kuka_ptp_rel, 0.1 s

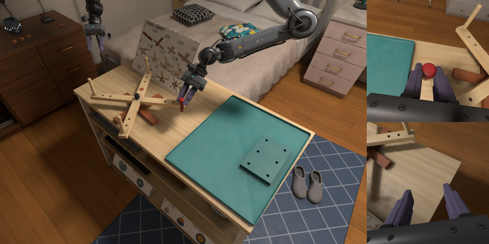R joints 38 88 -85 117 -11 -6 -116, 386 -362 185, 49 37 -79, 60 -80 0, 56. L joints -11 61 -44 126 20 -48 -129, 402 275 181, 73 -3 -68, -4 -100 -1, 24. Torso joints 590. Base. Camera 948 739 825, -52 -44 -74, -64 76 0

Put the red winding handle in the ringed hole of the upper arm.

R: PTP_REL {A1 0.01, A2 -0.05, A3 0.01, A4 -0.01, A5 -0.01, A6 -0.03, A7 0.02}
L: PTP_REL {A1 1.87, A2 -1.88, A3 -0.94, A4 0.14, A5 -3.17, A6 -0.28, A7 -1.07}
L: GRIP(0.4)
